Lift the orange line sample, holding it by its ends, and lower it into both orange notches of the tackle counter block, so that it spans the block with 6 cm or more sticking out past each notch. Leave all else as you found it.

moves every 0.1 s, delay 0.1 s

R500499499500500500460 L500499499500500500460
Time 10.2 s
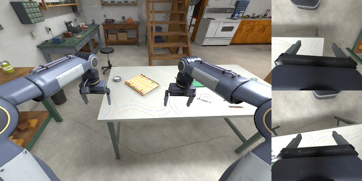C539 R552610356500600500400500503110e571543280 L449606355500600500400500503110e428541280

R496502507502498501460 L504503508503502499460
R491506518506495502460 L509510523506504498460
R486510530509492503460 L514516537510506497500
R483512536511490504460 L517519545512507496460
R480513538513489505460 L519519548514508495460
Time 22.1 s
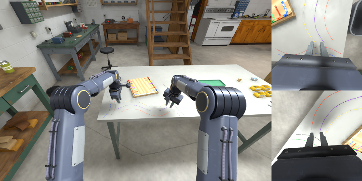C539 R556645387496599513425488566022e555556307 L469643396508599513494513401022e447562315

R505503494495508499500 L498503482494481501500
R504503496496507499500 L498504483495481501500
R503504496496507499500 L499504484496481501500
R503504496496506500500 L500505484495481501500
R501502497496505500500 L500504485496481501500
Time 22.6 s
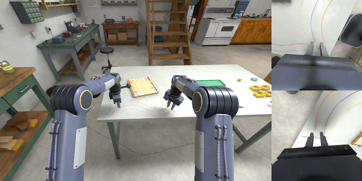C539 R558647385499600506434495575022e554558309 L468646389504600506525505403022e450559313

R501502498497504499500 L500505486496481502500
R501503498497503499500 L500505487497481502500
R501502499497502499500 L500506489497482501500
R501501499 L500505491498484501500
L500503494499491501500
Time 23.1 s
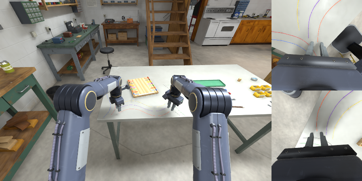C539 R559649385500600500439500579022e553561311 L468649382501600500556500417022e454558311

R500499499500501500500
R499499499
R499500499500500500500 L500499499500500500500
hold
R500501499500500500497 L500501499500500500497
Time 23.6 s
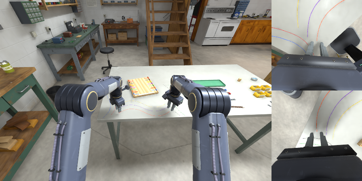C539 R559649385500600500439500579022e553561312 L468649381500600500560500420022e455558311

R499508498500500500496 L500508499500500500496
R498515498 L500516499
R498516498 L500516499
R499511499 L500511499500500500497
R500507499500500500497 L500506499
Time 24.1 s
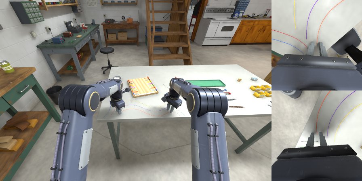C539 R558655384500600500439500579018e552563313 L468655381500600500560500420015e456560313

R500505499 L500505499
R500503499 L500503499
hold
hold
R500501499500500500497 L500501499500500500497
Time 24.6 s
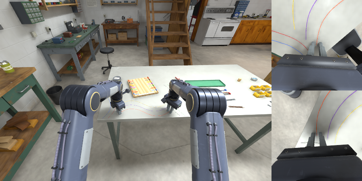C539 R558657384500600500439500579015e552564314 L469657382500600500560500420014e456560314

hold
R500501499500500500497
hold
R500501499500500500497 L500501499500500500497
hold
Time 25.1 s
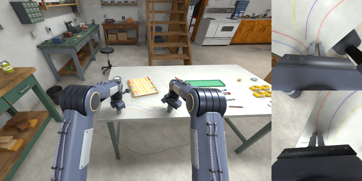C539 R558657385500600500439500579000e552564314 L469656382500600500560500420007e456560314

L499501499500500500497
hold
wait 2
R500494499500503500500 L499495499500503500500
R500487500500506500500 L499488499500506500500
R501481501500510500500 L499481501500510500500
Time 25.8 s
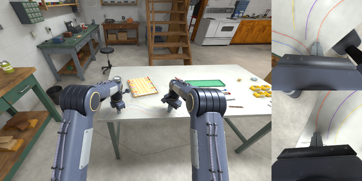C539 R558655384500600500441500581000e552563313 L468656381500600500558500419000e455560313

R502480501500514500500 L498479501500514500500
R503481502500516500500 L496481503500516500500
R505481504500517500500 L495482504500517500500
R506483506500517500500 L495483506500517500500
R506485507500518500500 L494484507500517500500
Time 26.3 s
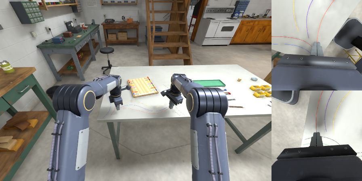C539 R560646386500600500464500593000e551562312 L467646383500600500535500406000e452558312

R505488508500517500500 L494487508500517500500
R504490509500516500500 L495489508500516500500
R503492509500515500500 L498492508500515500500
R502493507501512499500 L499494508500512500500
R501496504501507499500 L499497504500507500500
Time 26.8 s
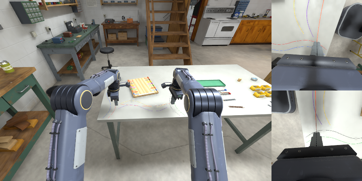C539 R562641391500600499491501600000e551565315 L465641387500600500509500400000e450560313

hold
hold
hold
hold
hold
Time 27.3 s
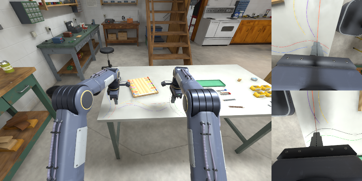C539 R562640392501600500497500600000e550565315 L465640389500600500503500400000e450561314

R499499499
hold
hold
hold
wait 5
R500499512506499502500 L500498508503499500500
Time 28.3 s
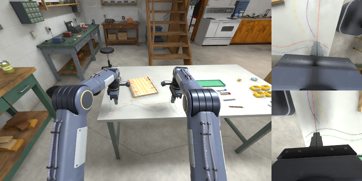C539 R562640392501600500497500600000e550565315 L465640389500600500503500400000e450561314

R500498527512498503500 L500498517506497500500
R501498538516498503500 L501498524508496499500
R501498541518498503500 L501498527508496499500
R501498543520497503500 L501498528508496500500
R501498544520497503500 L501499527509496500500
